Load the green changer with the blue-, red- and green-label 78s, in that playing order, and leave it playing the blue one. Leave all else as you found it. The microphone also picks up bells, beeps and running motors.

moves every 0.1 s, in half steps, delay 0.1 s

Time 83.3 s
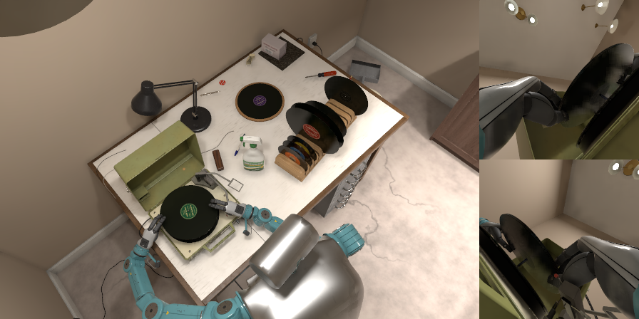C561 R457864400411526536469405491009t516531624i522556625m505554624e571891357 L403863384541519589480597489001t515462625i522445625m504447625e413851288

R511500495t499501500
R527500490
R541498485502500499500t499498500i500505500m500505501
R544496483t499498499m500506501
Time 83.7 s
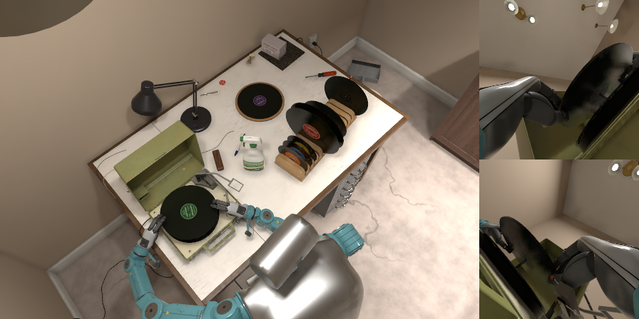C561 R460863398411526536468406491009t515532625i522556625m505554624e573891357 L403864384541519589480597489001t515462625i522445625m504447625e413851288

R527476480504492499500
R510468486506488491500i499502500m500503500e558440658
R507470500506488484500t500501500e548404691
R507474507506486477500t500502500m499501500
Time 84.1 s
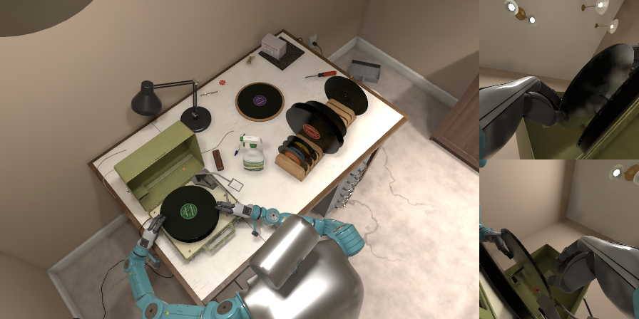C561 R465859395410530533464408485016t515530624i521561625m505560625e586886376 L403863384541519589480597489001t515462625i522445625m504447626e413851288

R502464503507482474500
R503462508509480473500
R503466515510478472500
R503472519509478470500
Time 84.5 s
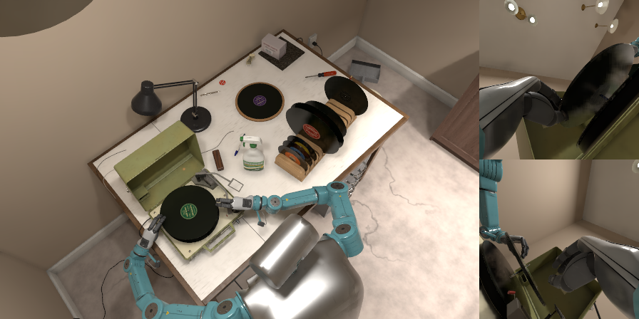C561 R466852396414544524450417475014t515532624i521561625m504561625e590860406 L403863384541519589480597489001t515462625i522445625m504447626e413851288

R502478525509478470500
R501484531510478472500
R499490534510478472500
R500494536509478470500
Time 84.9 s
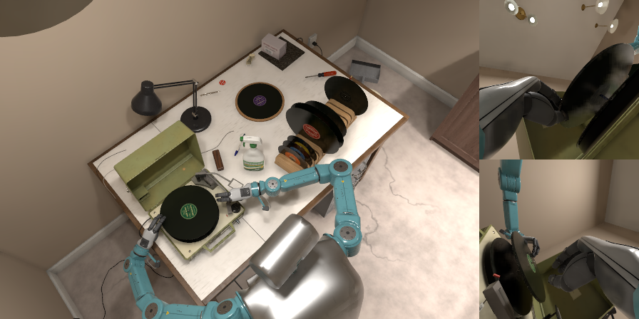C561 R467849403423563513438433458014t515532624i521561625m504561625e589826419 L403863384541519589480597489001t515462625i522445625m504447626e413851288

R501494538510478472500
R499494539510478472500
R499496539510478472500
R499498539509478470500
